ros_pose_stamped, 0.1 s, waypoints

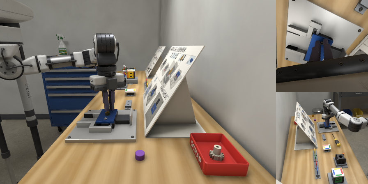R 734 -86 852, 0 -1 -100, 70 72 -1, 9. Base. Camera 937 -595 1065, -18 94 -28, 98 18 -1
pose: {position: {x: 0.7338, y: -0.0862, z: 0.8518}, orientation: {x: 0.377, y: 0.926, z: -0.005, w: 0.005}}
gripper: {position: 0.0095}
base: {forward: 0.0000, left: 0.0000, turn_left: 0.000}

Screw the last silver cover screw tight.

pose: {position: {x: 0.7343, y: -0.0854, z: 0.8518}, orientation: {x: 0.372, y: 0.928, z: -0.001, w: 0.005}}
gripper: {position: 0.0175}
base: {forward: 0.0000, left: 0.0005, turn_left: 0.000}
